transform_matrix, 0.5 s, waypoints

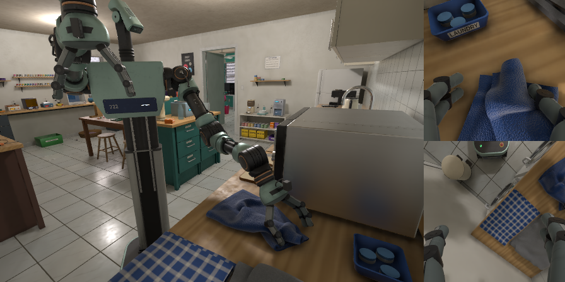R 622 12 1330, 0 0 -100, 0 100 0, 126, tips 0 -75 146, 12 74 147, -12 74 147. L 706 484 934, 60 30 -74, 32 -94 -12, 92, tips 0 57 144, 12 -51 146, -12 -52 147. Camera 1132 166 1347, -94 19 -29, 21 98 -3
right matrix: -1.000 0.000 -0.001 0.622 0.000 1.000 -0.002 0.012 0.001 -0.002 -1.000 1.330; gripper: 0.126; thumb: 0.000 -0.075 0.146; index: 0.012 0.074 0.147; middle: -0.012 0.074 0.147
left matrix: 0.729 0.323 0.604 0.706 0.164 -0.939 0.304 0.484 0.665 -0.123 -0.737 0.934; gripper: 0.092; thumb: 0.000 0.057 0.144; index: 0.012 -0.051 0.146; middle: -0.012 -0.052 0.147

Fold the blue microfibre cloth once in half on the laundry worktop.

right matrix: -1.000 0.000 -0.003 0.623 0.000 1.000 -0.003 0.013 0.003 -0.003 -1.000 1.330
left matrix: 0.723 0.341 0.600 0.709 0.189 -0.934 0.303 0.475 0.664 -0.106 -0.740 0.929; gripper: 0.094; thumb: 0.000 0.059 0.145; index: 0.012 -0.052 0.146
